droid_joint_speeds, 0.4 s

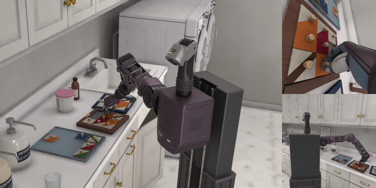R joints 5 103 -119 70 85 62 14, 48 -679 894, 0 -35 -94, 100 1 0, 9, tips 13 28 105, 20 49 106, 5 49 106, -8 35 49, -18 34 45. Torso joints 697. Base. Camera 879 1100 1865, -46 -79 -40, -87 49 4

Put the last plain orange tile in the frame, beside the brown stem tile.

[-0.01, 0.07, 0.03, 0.05, -0.04, 0.00, 0.01, 0.65, -0.001, -0.020, -0.002, 0.000, 0.022, -0.002, 0.000, 0.022, -0.002, 0.000, 0.000, 0.009, -0.001, -0.002, 0.007, 0.000, 0.000, 0.000, 0.000]
